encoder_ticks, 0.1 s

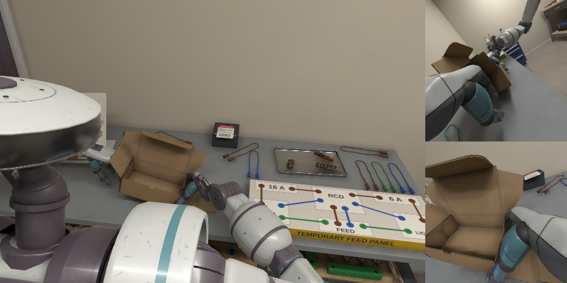R joints 50 42 -42 106 58 -35 59, 716 -50 889, 0 83 -56, 100 -2 -3, 119, tips 12 -13 149, 22 140 144, 6 138 152. L joints 82 52 -67 89 121 -60 -70, 712 179 925, 2 -29 -96, -2 96 -29, 20, tips 21 -26 153, 23 -79 154, 8 -54 93. Torso joints 482. Base. Camera -223 -279 1711, 85 9 -53, 12 -99 3
2613,2526,1574,3249,2707,1647,2715,119,12,-13,149,22,140,144,6,138,152,2977,2640,1286,3059,3422,1361,1251,20,21,-26,153,23,-79,154,8,-54,93,482,0,0,2048

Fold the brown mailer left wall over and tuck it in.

2620,2500,1561,3258,2648,1620,2732,116,22,8,154,29,127,150,6,123,154,3006,2620,1250,3074,3365,1362,1304,44,21,-27,153,18,-128,151,9,-54,92,482,0,0,2048
